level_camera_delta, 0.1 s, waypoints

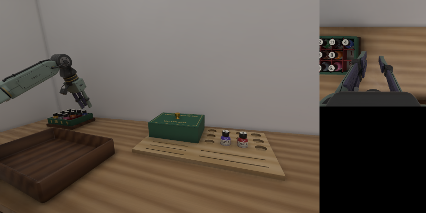R -417 159 842, 15 92 37, 92 1 -39, 32. Base. Camera 293, -1 23 97, 100 6 0

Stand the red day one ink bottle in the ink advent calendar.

R570500470503502497500
